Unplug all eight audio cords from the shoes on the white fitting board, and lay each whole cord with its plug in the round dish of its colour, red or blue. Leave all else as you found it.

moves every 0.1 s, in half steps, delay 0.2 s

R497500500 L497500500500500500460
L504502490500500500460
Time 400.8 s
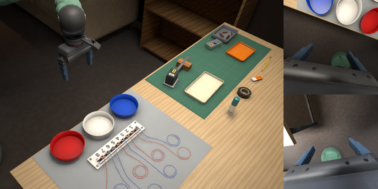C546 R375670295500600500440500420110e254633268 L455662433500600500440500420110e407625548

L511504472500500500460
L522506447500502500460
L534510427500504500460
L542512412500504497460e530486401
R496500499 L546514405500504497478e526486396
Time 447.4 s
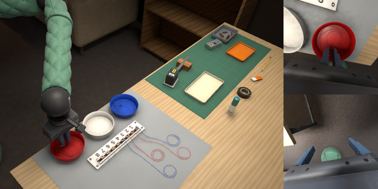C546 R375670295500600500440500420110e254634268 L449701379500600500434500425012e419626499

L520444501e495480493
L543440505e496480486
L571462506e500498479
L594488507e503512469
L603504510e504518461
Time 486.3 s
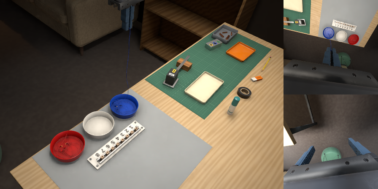C546 R375670295500600500440500420110e254634268 L498604422501600500434500425005e407592499

L491500513
L495516506
L498546509e508520515
L501568511e509526523
L501570511e510528522
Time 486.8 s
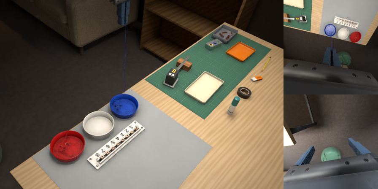C546 R375670295500600500440500420110e254634268 L495605428500600500434500425005e407593508

L501570508
L502570507
L505570507
L506572505e511532509
L503552503e509520502
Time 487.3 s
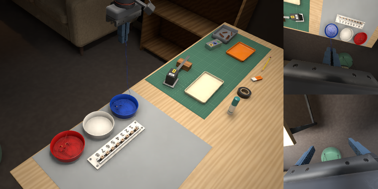C546 R375670295500600500440500420110e254634268 L496625430500600500434500425005e409601517

L499526502
L497504500
hold
hold
hold
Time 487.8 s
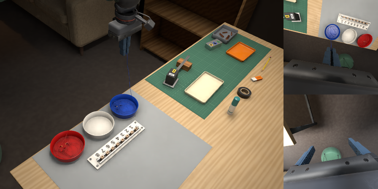C546 R375670295500600500440500420110e254634268 L497636431500600500434500425005e411606520

hold
hold
hold
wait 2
L497504500
L499528502
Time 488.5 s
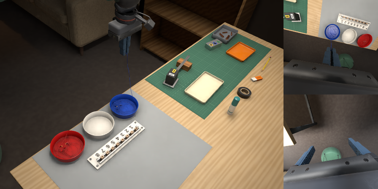C546 R375670295500600500440500420110e254634268 L497636431500600500434500425005e411606520

L499556502
L502572501e507528504
L502572501e507524501
L500568500
L500570497
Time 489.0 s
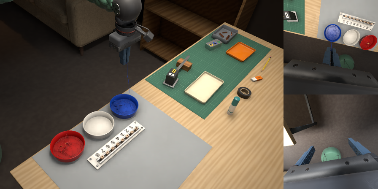C546 R375670295500600500440500420110e254634268 L498649431500600500434500425005e412610522

L500572497
L497570497e508524497
L494570498
L495568496
L494572498
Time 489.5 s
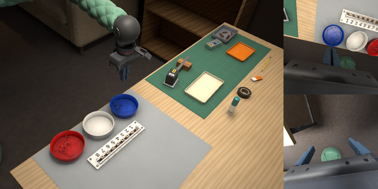C546 R375670295500600500440500420110e254634268 L498668431500600500434500425005e413617524

L495568496
L500568497e508522488
L505568497
L504570498
L504568501
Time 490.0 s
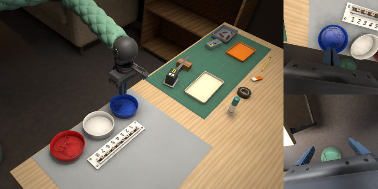C546 R375670295500600500440500420110e254634268 L498687430500600500434500425005e415624525

L502548501
L497524500
L496508499
hold
hold
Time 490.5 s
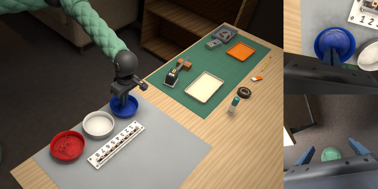C546 R375670295500600500440500420110e254634268 L499701430500600500434500425005e416631524

hold
L499498502500500500510
L499498502500500500507
hold
hold
L497490500
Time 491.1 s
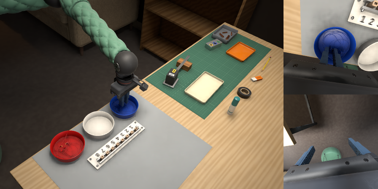C546 R375670295500600500440500420110e254634268 L499701430500600500434500425012e416631524

L497472500e501488490
L494448498e498476490
L491424495e497472492
L478414489500500500513e495468493
L459414477
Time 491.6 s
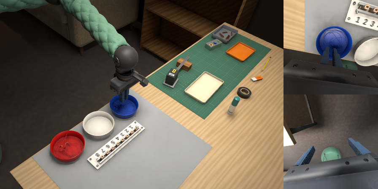C546 R375670295500600500440500420110e254634268 L499690429500600500434500425012e415626524

L441424467
L431434461
L427442458e495470490
L429444460e495468488
L441454467
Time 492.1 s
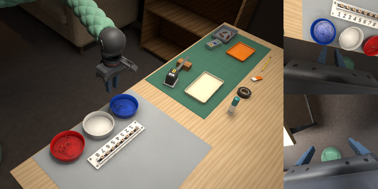C546 R375670295500600500440500420110e254634268 L485672422500600500434500425025e413620526

L457468476
L475482486
hold
hold
hold
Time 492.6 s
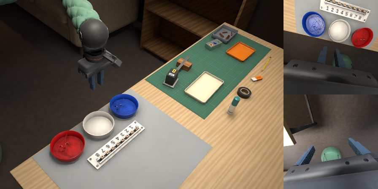C546 R375670295500600500440500420110e254634268 L474663415500600500434500425025e412614525

L497500500
hold
hold
hold
hold
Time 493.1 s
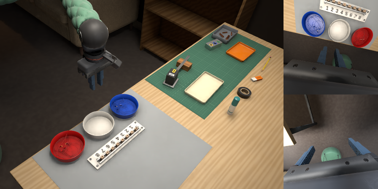C546 R375670295500600500440500420110e254634268 L474663415500600500434500425025e412614525

hold
hold
hold
hold
hold
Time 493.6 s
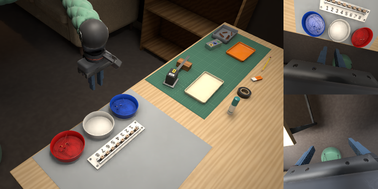C546 R375670295500600500440500420110e254634268 L474663415500600500434500425025e412614525

hold
hold
hold
hold
hold
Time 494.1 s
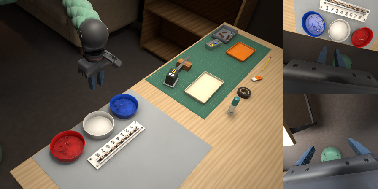C546 R375670295500600500440500420110e254634268 L474663415500600500434500425025e412614525

done
